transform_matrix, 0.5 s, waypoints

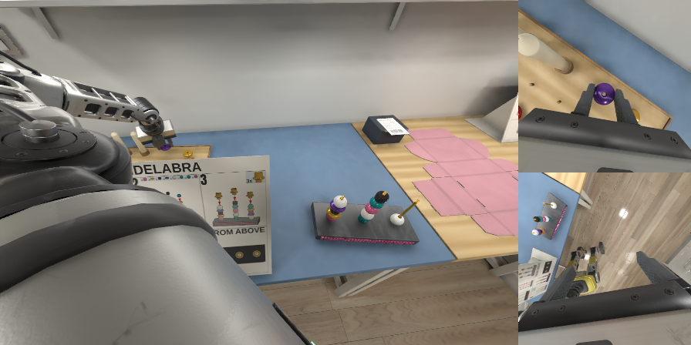R 346 -312 523, 0 0 -100, 0 -100 0, 110. L 248 714 52, 15 40 -90, 93 -36 -1, 36. Base. Head 44 48. Camera 97 55 516, 48 47 -74, 70 -72 0
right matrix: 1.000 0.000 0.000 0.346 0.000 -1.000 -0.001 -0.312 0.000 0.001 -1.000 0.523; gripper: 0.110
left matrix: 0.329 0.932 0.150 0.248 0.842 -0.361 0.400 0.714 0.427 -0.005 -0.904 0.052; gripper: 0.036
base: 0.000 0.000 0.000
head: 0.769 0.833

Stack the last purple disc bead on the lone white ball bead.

right matrix: 1.000 -0.001 0.001 0.346 -0.001 -1.000 0.000 -0.312 0.001 0.000 -1.000 0.523
left matrix: 0.409 0.893 0.186 0.297 0.810 -0.450 0.377 0.610 0.421 -0.004 -0.907 0.084; gripper: 0.026
head: 0.767 0.832
